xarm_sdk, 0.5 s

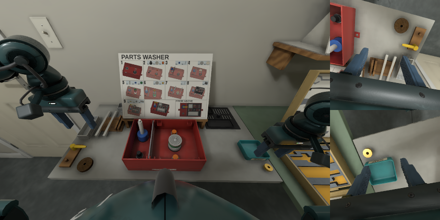R 298 -360 109, 1 -1 -100, 3 100 -1, 62. L 348 273 204, 0 0 -100, 1 100 0, 67. Base. Head 0 42. Camera 113 0 478, 74 0 -67, 0 -100 0
right.set_servo_cartesian([298.1, -360.0, 109.1, -179.5, 0.5, 178.5])
right.set_gripper_position(478)
left.set_servo_cartesian([347.7, 272.6, 203.6, -179.9, 0.1, 179.3])
left.set_gripper_position(514)
base.move(0.0, 0.0, 0.0)
head.move(0.0, 42.1)

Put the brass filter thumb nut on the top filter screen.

right.set_servo_cartesian([285.9, -414.6, 63.9, -179.1, 0.4, 178.5])
left.set_servo_cartesian([347.8, 272.6, 203.6, -179.9, 0.2, 179.3])
base.move(-0.2, 0.1, 0.0)
